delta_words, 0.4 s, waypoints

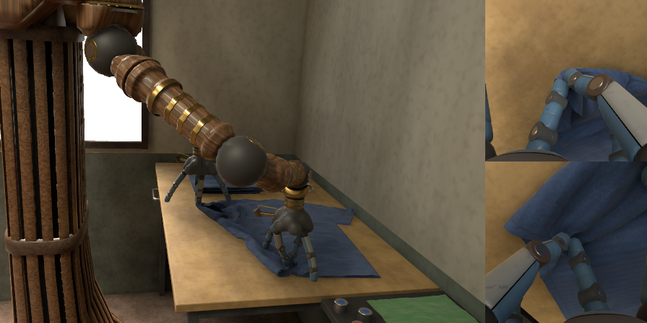R 187 658 1290, 0 100 0, 83 0 56, 0, tips 0 -6 181, 116 0 177, 5 8 183, -115 0 177. L -134 626 1703, 0 100 0, -23 0 97, 0, tips 0 10 182, 121 0 175, 0 -8 183, -121 0 175. Base. Camera 1484, 2 26 97, 100 -7 0

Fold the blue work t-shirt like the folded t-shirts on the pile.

R left 8 up 24 near 5t500537473i500500500m495448457r499500500 L right 0 open 1t500462472i500500500m500555456r500500500 B500500500
